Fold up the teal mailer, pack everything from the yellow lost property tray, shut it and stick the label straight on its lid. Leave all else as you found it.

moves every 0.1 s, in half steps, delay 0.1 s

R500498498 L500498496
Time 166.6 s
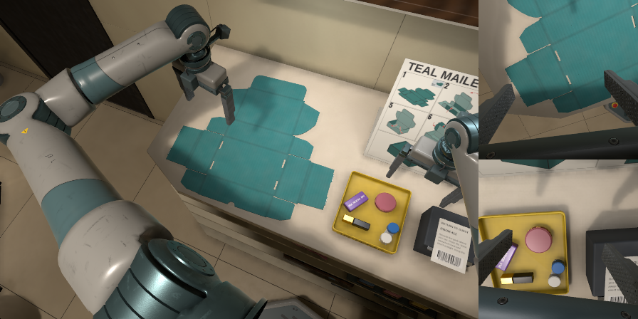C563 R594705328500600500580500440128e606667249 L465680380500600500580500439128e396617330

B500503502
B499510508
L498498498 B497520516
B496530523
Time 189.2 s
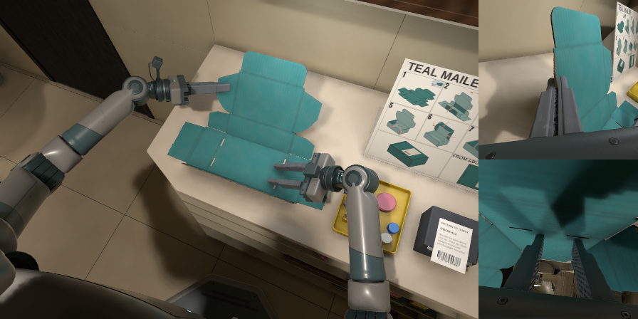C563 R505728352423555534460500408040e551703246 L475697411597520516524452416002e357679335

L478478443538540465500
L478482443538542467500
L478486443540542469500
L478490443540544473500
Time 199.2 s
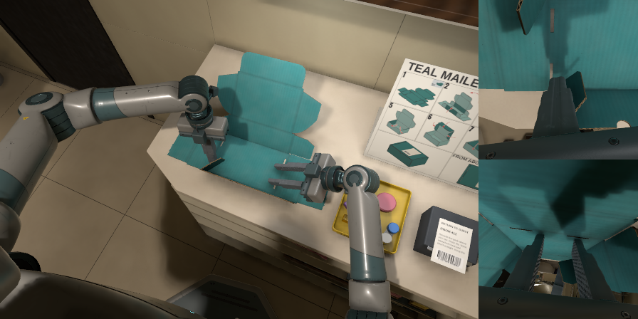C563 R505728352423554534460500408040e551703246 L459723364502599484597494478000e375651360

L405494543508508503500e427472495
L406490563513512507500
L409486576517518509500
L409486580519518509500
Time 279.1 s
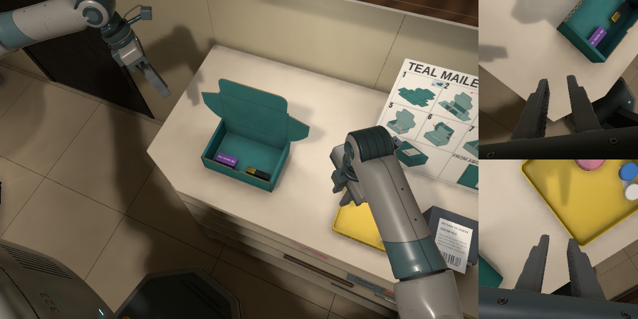C563 R550706323499600500537501407026e556640239 L433680397531594485539473412026e329627391

R633538425500444498500
R624534431500448498500
R608528440500454498500
R577520457500466498500
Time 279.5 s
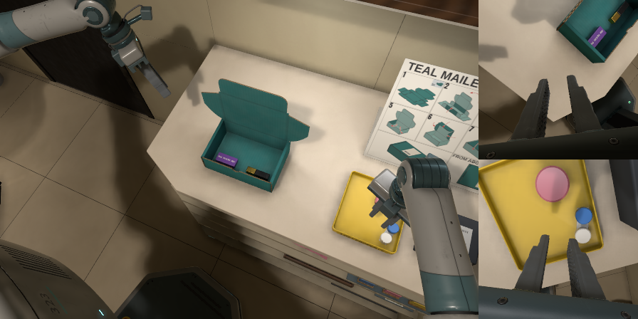C563 R573713310500600500565500424026e559638227 L433680396531594485539473412026e329627391

R542510475e504490494 L498498498
R515502489500492498500e502494502
hold
hold
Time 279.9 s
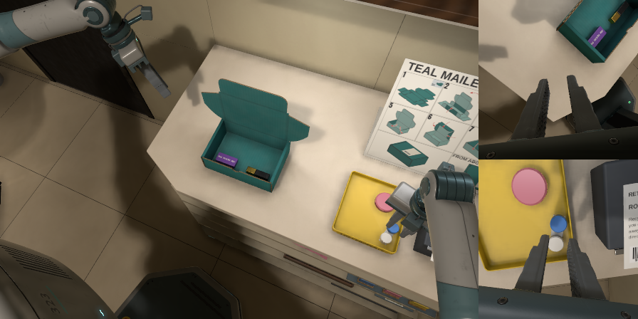C563 R581715305500600500574500432026e559637223 L433680396531594485539473412026e329627391

hold
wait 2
R496498500
R494498502
hold
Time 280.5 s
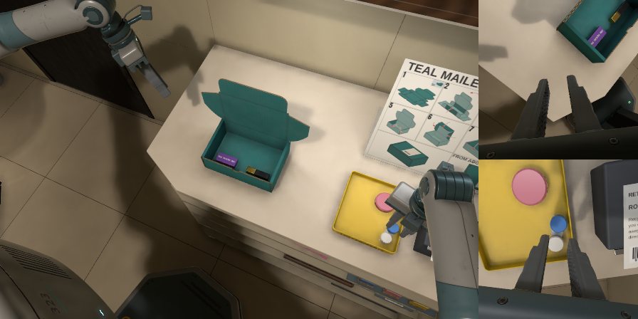C563 R581715306500600500574500433026e560637223 L433680396531594485539473412026e329627391

hold
hold
R515514483494502494515
R530532470489504487500
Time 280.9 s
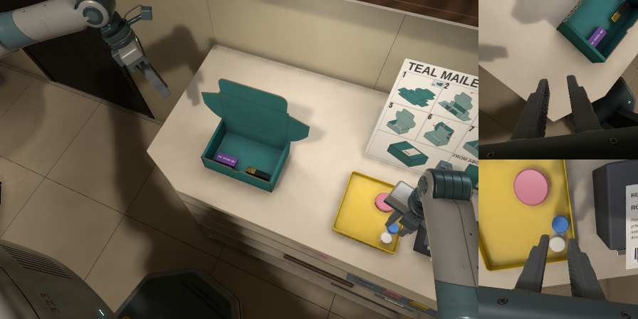C563 R580715306500600500574500433026e559637224 L433680396531594485539473412026e329627391

R532546468489506487500
R522550476491504491500
R511542487
R502530494
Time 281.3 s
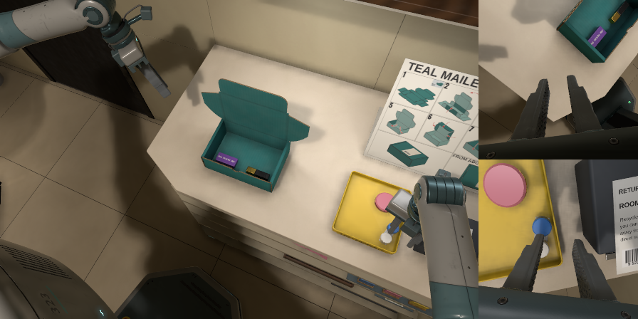C563 R585722302506600494572491431041e559639224 L433680396531594485539473412026e329627391

R500514498500500498500
hold
R490504501
R482504505
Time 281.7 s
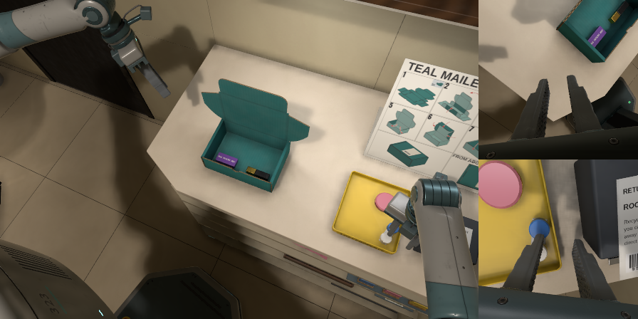C563 R586725301507599493571490431041e558641225 L433679396531594485539473412026e329627391

R476504508
R475502510
R479490509500500502500
R481476509504500504500
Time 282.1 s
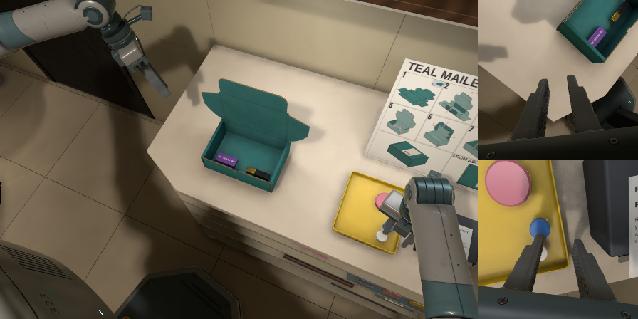C563 R582725303508599493571490431041e558642226 L433680396531594485539473412026e329627391

R475466518509500509500
R470464524513500513500
R475476522511500511500
R487486511
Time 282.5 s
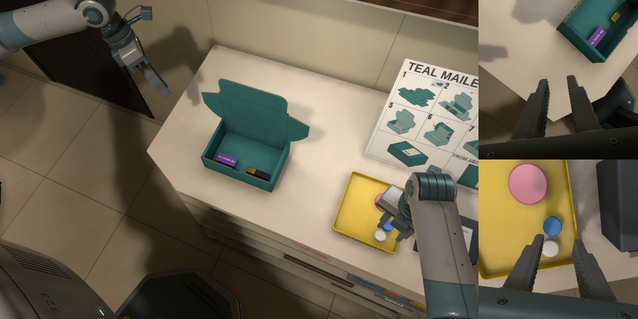C563 R579721306503600497572496431041e558641225 L433680396531594485539473412026e329627391

hold
hold
hold
hold
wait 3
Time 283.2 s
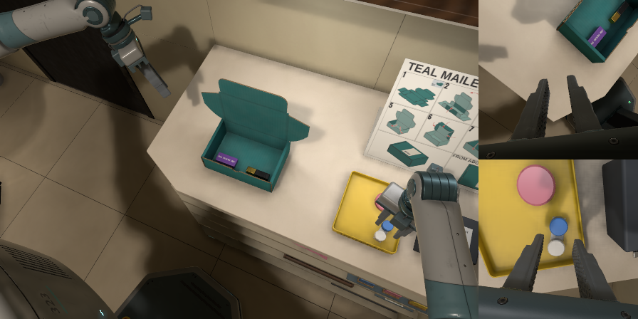C563 R577720307500600500572500430041e558640224 L433680396531594485539473412026e329627391

hold
R500520498500496500500
R500538498500494500500e495512512
R498552498e491520515
R498550500e491518515
R498534500
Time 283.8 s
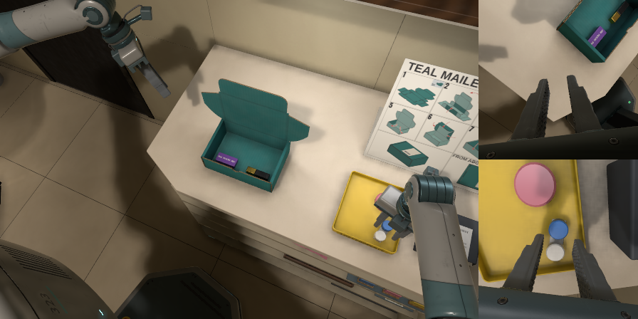C563 R577725307500600500573500432041e558642225 L433679396531594485539473412026e329627391

hold
hold
hold
R498498498502500500483
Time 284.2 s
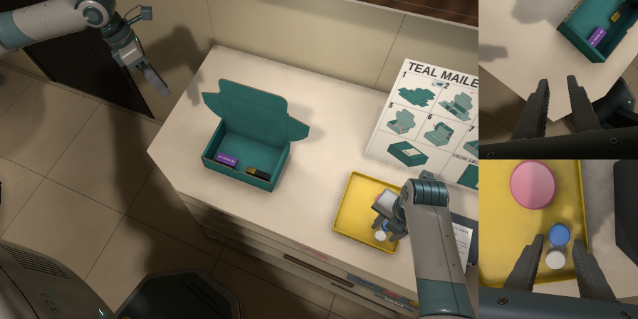C563 R577730307500600500574500432041e557644226 L433680396531594485539473412026e329627391

hold
hold
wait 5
R500494498
R500470498
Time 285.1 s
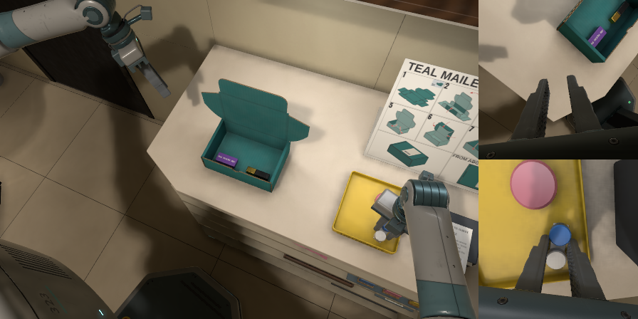C563 R577730307500600500574500432026e557644226 L433680396531594485539473412026e329627391

R496440500
R486412507500498500500
R469404516500496500500
R439416540500492500500
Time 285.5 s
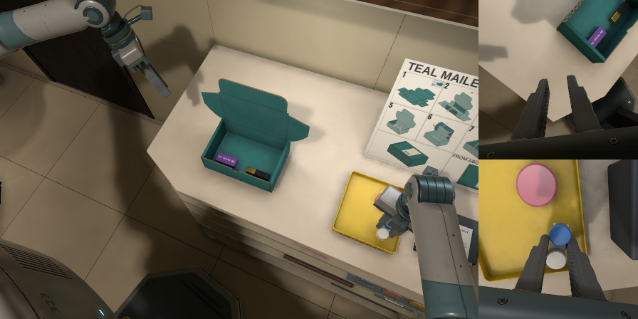C563 R577721308500600501574500432026e558641225 L433680396531594485539473412026e329627391

R408434562498490500500
R385452582498486500500e489496581
R376460589498486500500e484498593
R372466589500484500500e479500598
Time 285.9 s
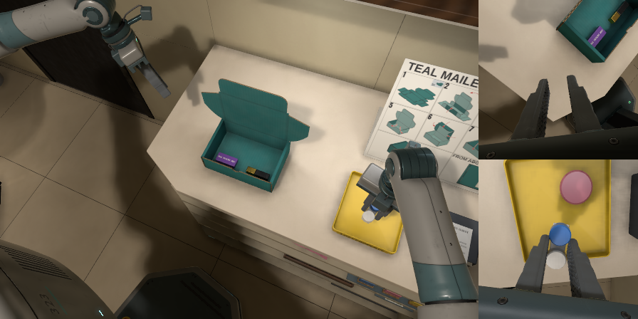C563 R563709317501600500577500437026e558638232 L433679396531594485539473412026e329627391

R372470587500486502500e471506602
R372478587500486502500e463506609
R372488589500486502500
R370500589500484500500
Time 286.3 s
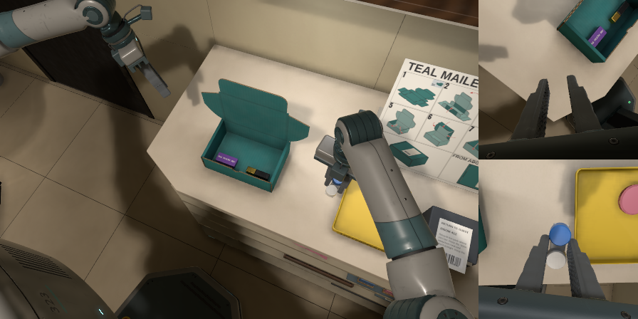C563 R541704334500600500583500444026e554638249 L433679396531594485539473412026e329627391

R370510591502484500500
R372516589502484500500
R376518587502486502500e427514607
R389518576500488502500
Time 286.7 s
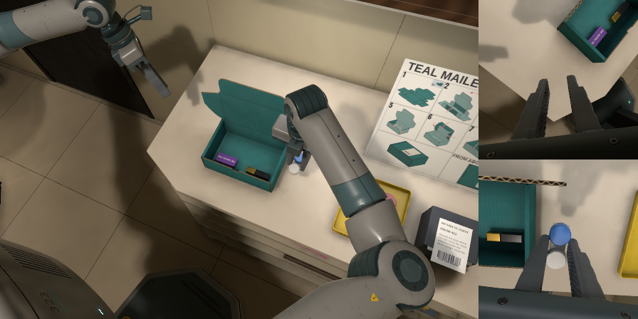C563 R521705348500600500587500451026e544641269 L433680397531594485539473412026e329627391

R408514562500490500500
R442508538502494500500
R475502516502496500500
R496498500
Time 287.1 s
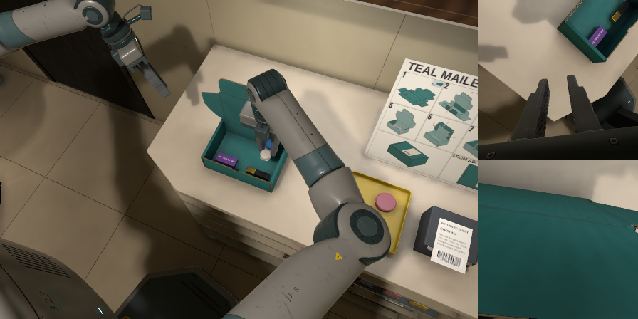C563 R501708363500600499591499458026e533642284 L433680397531594485539473412026e329627391

hold
hold
R502530498
R504564498
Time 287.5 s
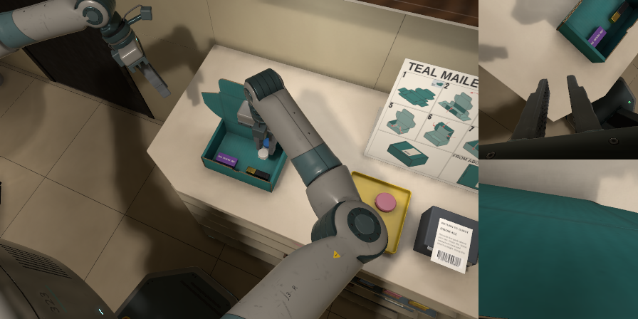C563 R501708363500600500591500459026e533642284 L433679396531594485539473412026e329627391

R504594496
R504598498
R502582498
R502558496
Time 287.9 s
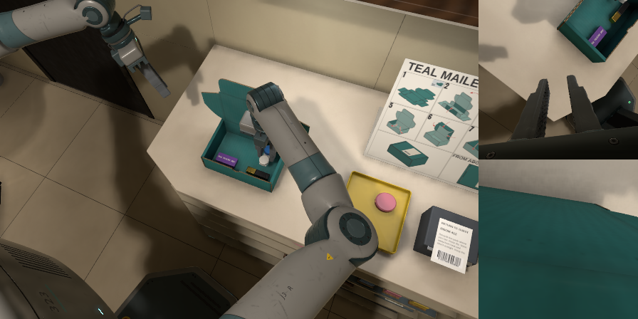C563 R501722363500600500591500459026e530649283 L433680397531594485539473412026e329627391

R500530496
hold
R500502498
hold
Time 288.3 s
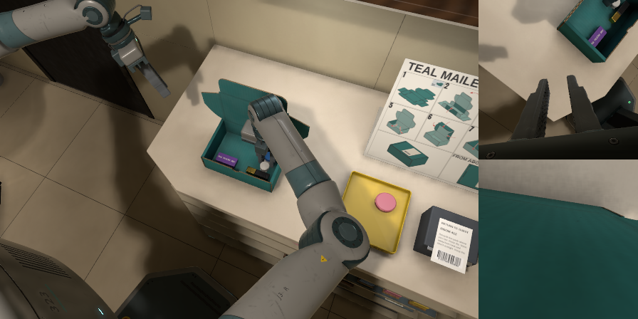C563 R501730363500600500591500459026e528653282 L433680397531594485539473412026e329627391

hold
R500498498500500500511
hold
hold
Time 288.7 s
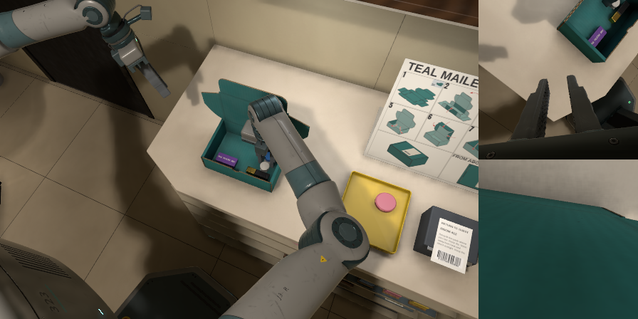C563 R501730363500600500591500459037e528653282 L433680397531594485539473412026e329627391

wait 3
R500492496
R500468496e508480503
R500438496
R500412498
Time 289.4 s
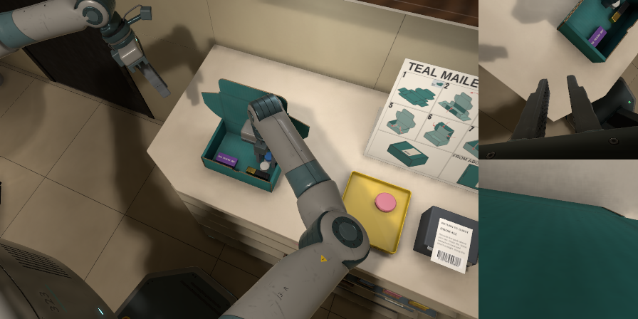C563 R501728363500600500591500459037e528653282 L433680397531594485539473412026e329627391

R500400494
R511398487
R530404474
R565430451500502500500
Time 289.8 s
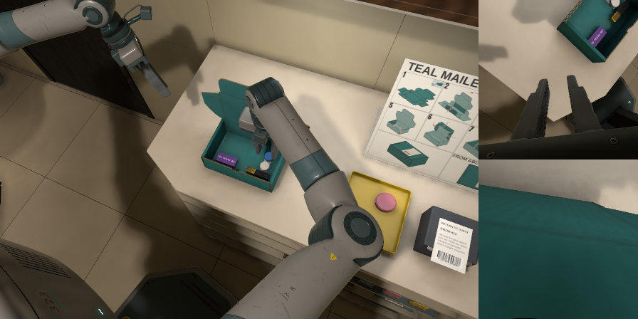C563 R501712363500600500591500459037e533645283 L433680397531594485539473412026e329627391

R595458429e565472429
R617480418e568482411
R625488415500502500500e566482403
R627496417e556486406
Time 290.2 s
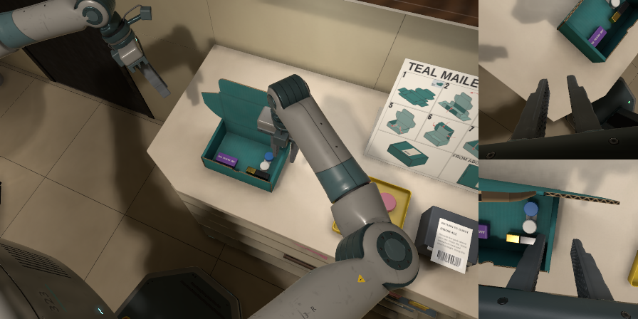C563 R513703354501600500591500458037e543639271 L433680397531594485539473412026e329627391

R627502423498502500500
R630512433498502500500
R634520443500504500500
R639528452
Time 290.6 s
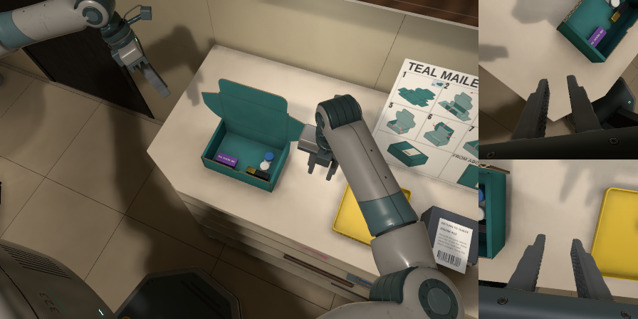C563 R538703339500600500590500457037e552637255 L433680396531594485539473412026e329627391

R640534460
R638538465
R634538469500502498500e504496494
R618534472
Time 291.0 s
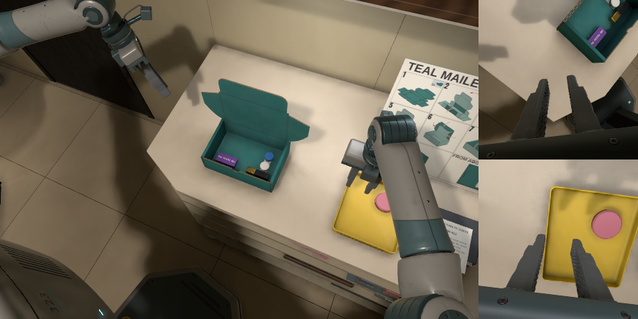C563 R563709332499600500590501456037e555637246 L433680396531594485539473412026e329627391

R597526477500502498500
R559516484
R528506492
hold
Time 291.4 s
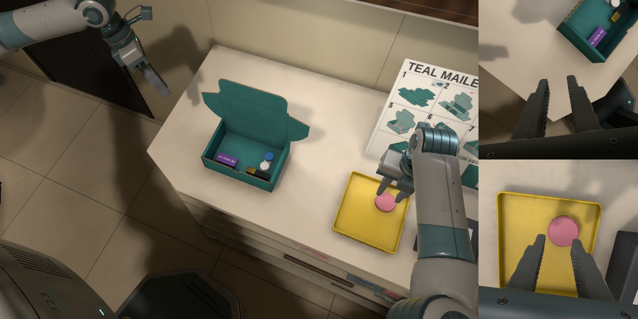C563 R581715327499600500589501455037e555637246 L433680396531594485539473412026e329627391

hold
hold
hold
hold
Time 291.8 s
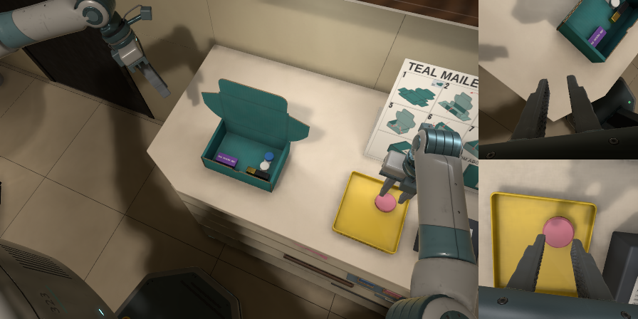C563 R582715327500600500589500455037e555637246 L433680396531594485539473412026e329627391

R498498500
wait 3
R498506498500500500535
R500514498
R500522496
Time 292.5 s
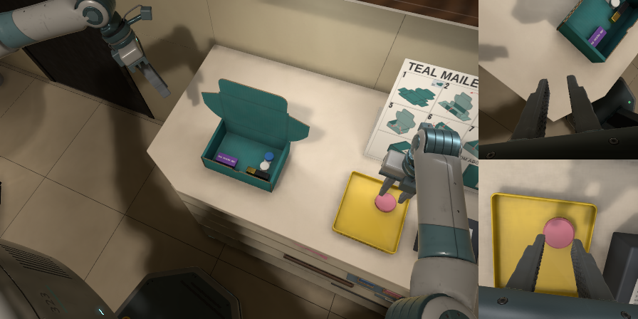C563 R582715328500600500589500455038e555637247 L433680396531594485539473412026e329627391

R500524496
R500524496
R500524498
R500528498
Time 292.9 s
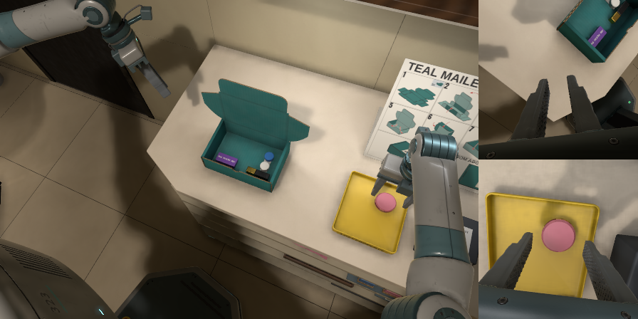C563 R582720327500600500589500455072e554639247 L433680396531594485539473412026e329627391

R500534496
R500540496
R500540496
R500528498
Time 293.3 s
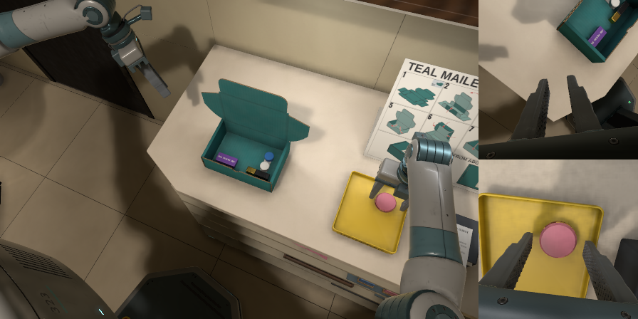C563 R582725327500600500589500455072e553642248 L433680396531594485539473412026e329627391

hold
R498502498
hold
hold
R500498498502500500479
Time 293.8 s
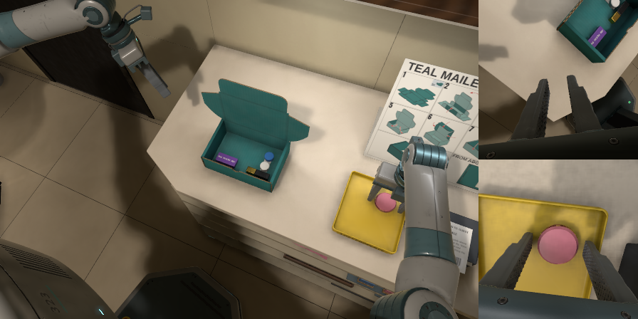C563 R582729327500600500589500455072e552644249 L433680396531594485539473412026e329627391

hold
hold
R498498498500500500500
hold
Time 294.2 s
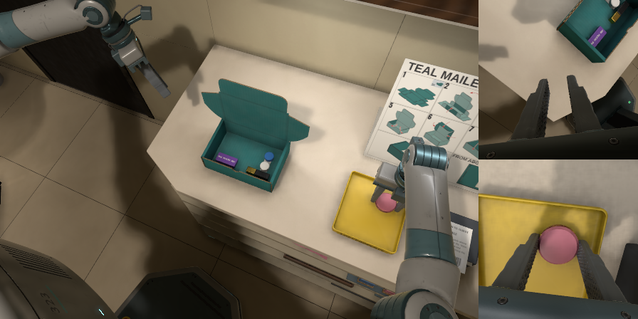C563 R582729327500600500589500455055e552644248 L433680396531594485539473412026e329627391

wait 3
R498494498
R498470498
R496440498
R486414501e516460495
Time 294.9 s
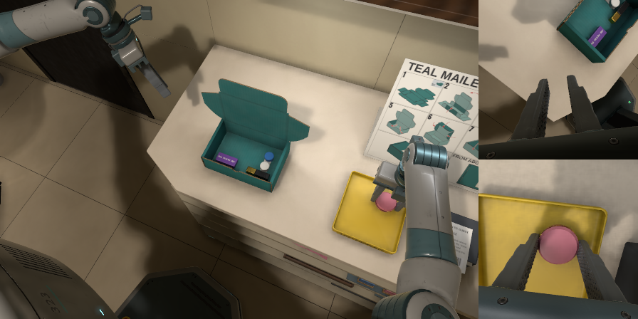C563 R582727327500600500589500455055e553644248 L433680396531594485539473412026e329627391

R466404504e516458495
R431414513e510470499
R391434521e503486508
R366452529e497492516
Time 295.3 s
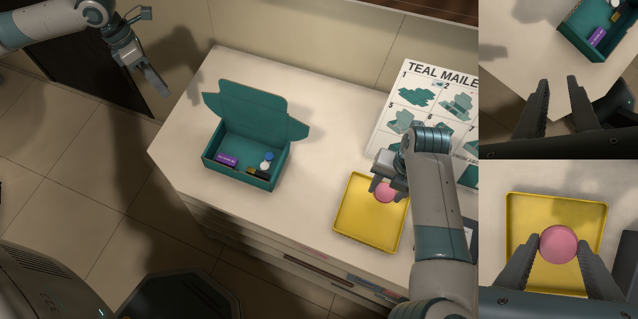C563 R575712329501600501589500455055e556637245 L433679396531594485539473412026e329627391

R354460532500498502500e492498531
R352464534
R350468540500496502500
R351478548
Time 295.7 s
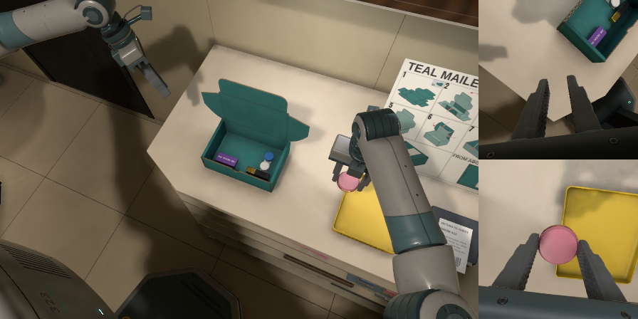C563 R550705335501600501589500455055e555636248 L433680396531594485539473412026e329627391

R353488556
R358498566
R363506574500498502500e441512604
R367512577e431512609
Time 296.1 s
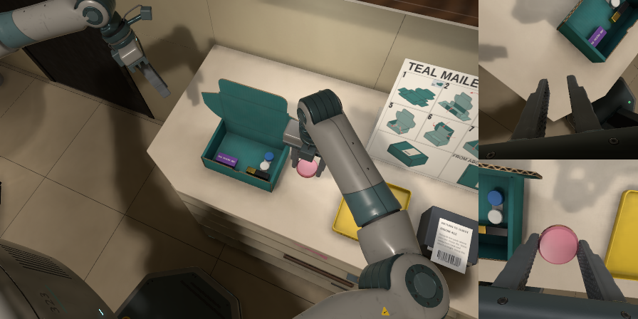C563 R524703346500600500590500456055e549639262 L433680396531594485539473412026e329627391

R369514579500496500500
R369514579
R371514577
R386512568
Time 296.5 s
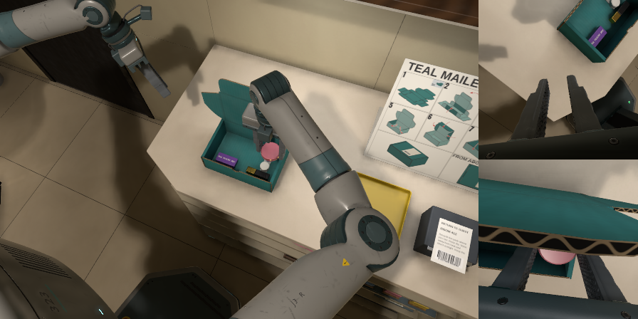C563 R504706359500600499591500458055e536641280 L433680397531594485539473412026e329627391

R407510554
R444504532
hold
R494498500
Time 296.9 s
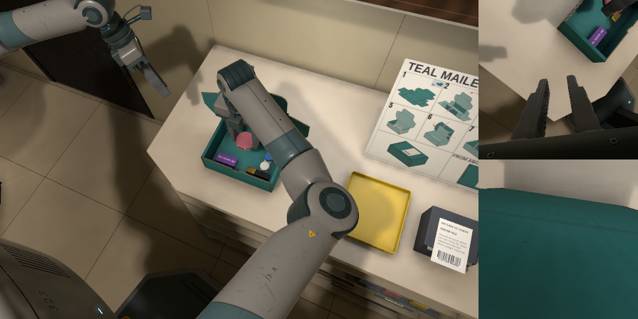C563 R486708370501600499591499458055e523643293 L433680397531594485539473412026e329627391

hold
R500498498
R500504498
R502530498
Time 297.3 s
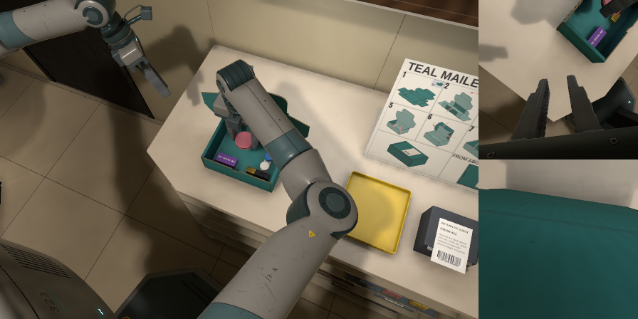C563 R486708370500600500591500458055e523643293 L433680396531594485539473412026e329627391

R504562498
R506588498e482538495
R504596498e480540495
R502582498
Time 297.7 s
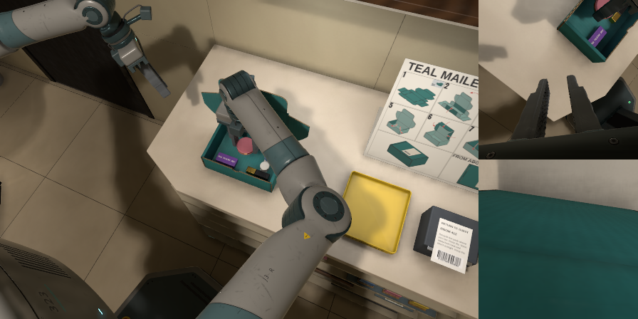C563 R486719371500600499591500458055e521648293 L433680397531594485539473412026e329627391

R500560496
R500530496
hold
hold
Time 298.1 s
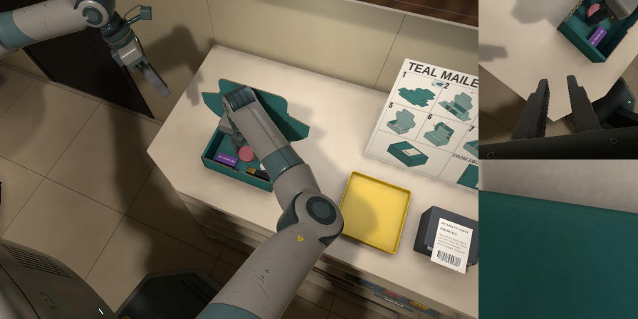C563 R486730371500600500591500458055e518653292 L433680397531594485539473412026e329627391

hold
hold
R500498498
R502498498
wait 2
R502498496500498500510 L500498496500500500534
R500498496500498500509
hold
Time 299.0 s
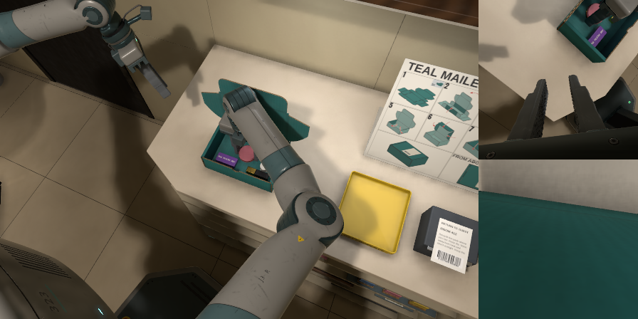C563 R486730371500600500591500458057e518653292 L433680397531594485539473412047e329627391

R500498498
hold
hold
R500480496 L508496495
R498450496 L520492493502498500500
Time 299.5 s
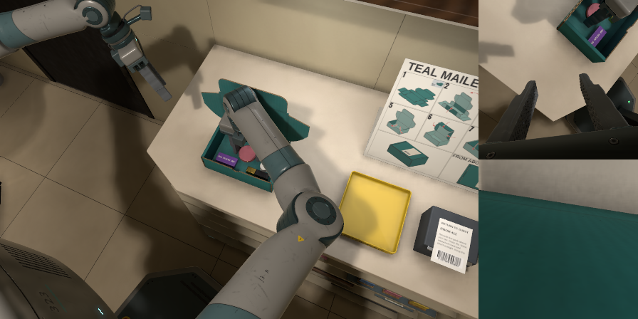C563 R487730371500600500591500459064e518653292 L433680396531594485539473412060e329627391

R498420496 L535486486504498500500
R498400494 L547484481504500500500
R501396482502502504500e532454498 L555482478504500498500
R505398462505500508500 L557482480506500498500
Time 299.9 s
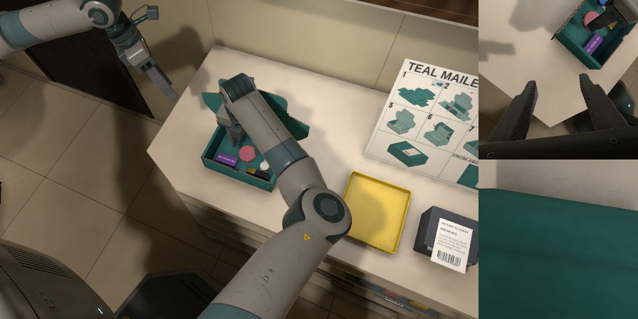C563 R486716370500600500591500459064e521648292 L439678394532594487539474412060e333627392

R510410441505500512500 L555482480
R513424429505500516500 L549482481504500498500
R514444439505500514500 L535488484
R507470461 L517492491
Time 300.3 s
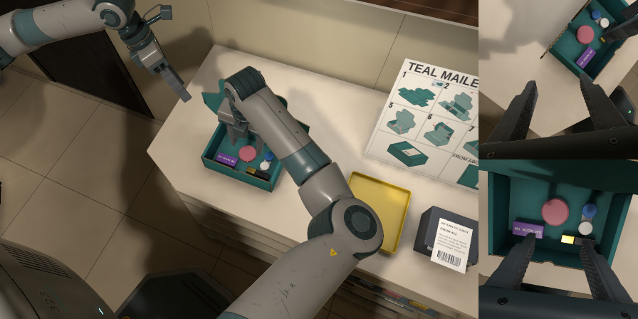C563 R488701361493600504591508459064e531643285 L448675392533594489539476411060e342627394

L506496496502500500500e508492503
R498498494 Le504494502
hold
hold
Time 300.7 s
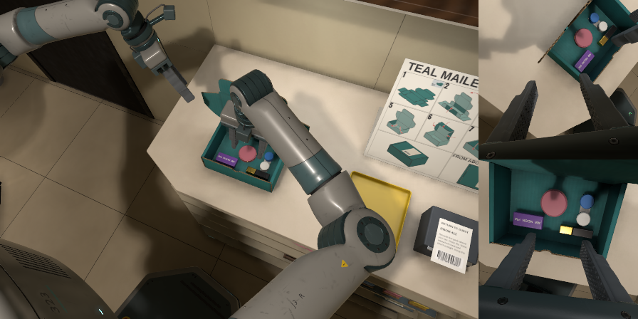C563 R488699358491599505591510459064e535643281 L450675391533594490539477411060e344627395

hold
hold
R502498496 L502496494
hold
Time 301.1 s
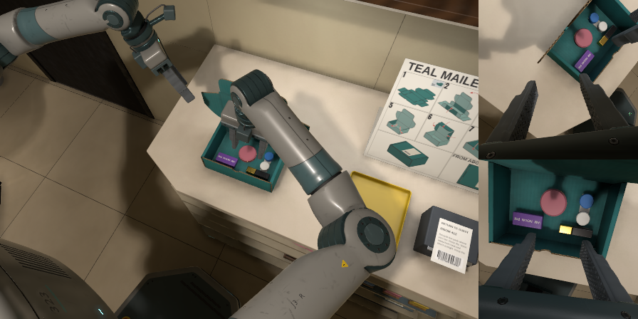C563 R489699358491599505591510459064e535643281 L450675391533594490539477411060e344627395

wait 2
R524482502506486504496 L514498499
R551464509512472505500 L528498504
R577444515517458507500 L547498507
R587436518521452509500 L555498510
